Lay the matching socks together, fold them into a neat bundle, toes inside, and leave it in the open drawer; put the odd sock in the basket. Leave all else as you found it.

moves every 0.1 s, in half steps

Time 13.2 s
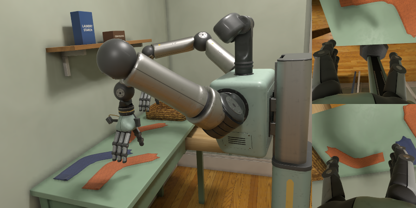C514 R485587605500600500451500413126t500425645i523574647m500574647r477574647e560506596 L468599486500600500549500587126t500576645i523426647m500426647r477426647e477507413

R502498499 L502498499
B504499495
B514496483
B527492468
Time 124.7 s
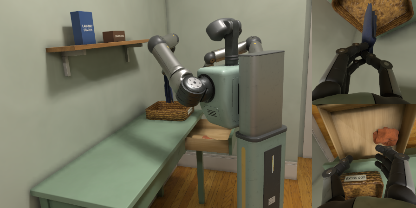C514 R579611671500600500459500409056t500462645i523536647m500536647r477535647e650518669 L517561708494582557405513472000t500503642i523501643m500487649r477500644e501505594

L503538501493500499500
L504576505487500499500
L505590507484500498500
L507588506484502498500e521542537
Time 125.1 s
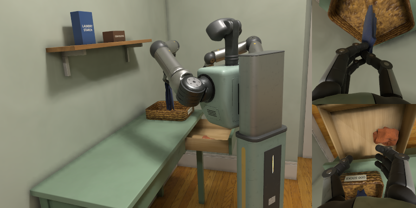C514 R579611672500600500459500409056t500462645i523536647m500536647r477535647e650518669 L518575710495586550405511471000t500503642i523501643m500487649r477500644e503512599

L506588504487502499500e526542537
L504586500487500499500
L503586497484500498500
L502584495484500498500
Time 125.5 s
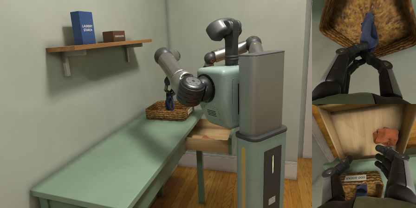C514 R579611671500600500459500409056t500462645i523536647m500536647r477535647e650518669 L519597710497592538405509471000t500503642i523501643m500487649r477500644e508521607

L503584492482500499500
L502582488483500500500
L502578484485500500500
L500572483488500498500
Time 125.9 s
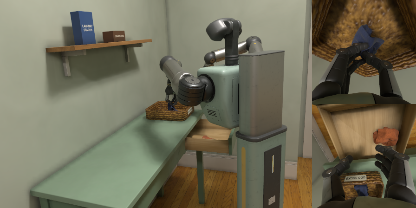C514 R579611672500600500459500409056t500462645i523536647m500536647r477535647e650518669 L519615708498596526405506470000t500503642i523501643m500487649r477500644e514533613

L500562483493500499500
L500548483
L500524485
L499506492500500500500
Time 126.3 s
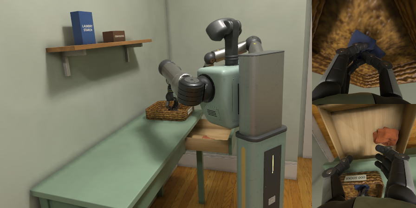C514 R579611671500600500459500409056t500462645i523536647m500536647r477535647e650518669 L519624706498597524405506470000t500503642i523501643m500487649r477500644e512538614

Lr500501500
hold
hold
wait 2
L498496494
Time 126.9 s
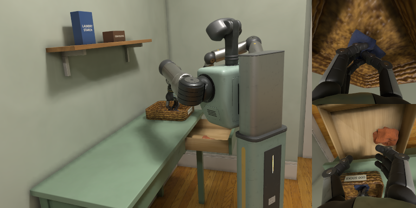C514 R579611671500600500459500409056t500462645i523536647m500536647r477535647e650518669 L519624706498597524405506470000t500503642i523501643m500487649r477501644e513538614

hold
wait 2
Lt500494497i500498501m500512495r500498501
L500496496t500507500i500487503m500501497r500487502
L500494496t500521502i500477503m500489498r500482502
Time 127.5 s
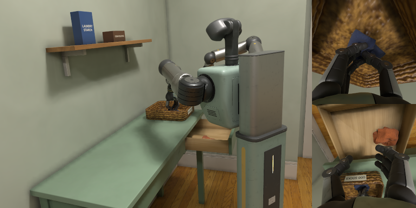C514 R579611671500600500459500409056t500462645i523536647m500536647r477535647e650518669 L519623706498597524405506470000t500504642i523497644m500487648r477497645e512538614

L498492496t500526503i500481502m500485498r500479502
L498492496t500522502i500482501m500486500r500481501
L498488496t500512501
L500466496
